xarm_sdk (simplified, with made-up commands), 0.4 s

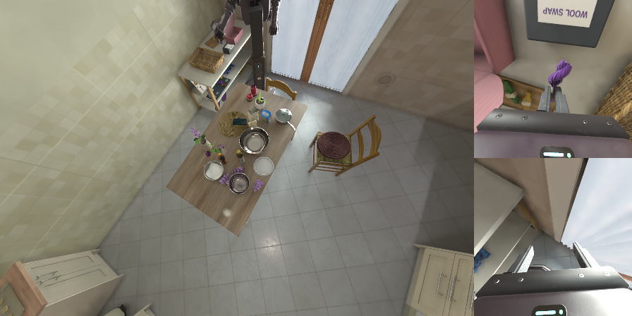R 401 -213 147, 53 5 -85, 9 -100 0, 80. L 274 505 114, 25 18 -95, -83 54 -12, 8. Base. Camera -2033 103 1544, 36 14 -92, -4 -99 -16
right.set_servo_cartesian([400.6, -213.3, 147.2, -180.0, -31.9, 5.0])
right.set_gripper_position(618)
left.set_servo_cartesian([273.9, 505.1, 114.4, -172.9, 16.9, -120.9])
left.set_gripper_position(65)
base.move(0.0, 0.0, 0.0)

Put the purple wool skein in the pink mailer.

right.set_servo_cartesian([400.5, -213.3, 147.3, -179.9, -31.9, 5.0])
left.set_servo_cartesian([267.5, 408.6, 124.8, -171.5, 16.7, -122.6])
left.set_gripper_position(51)
base.move(-0.1, -0.2, 0.0)
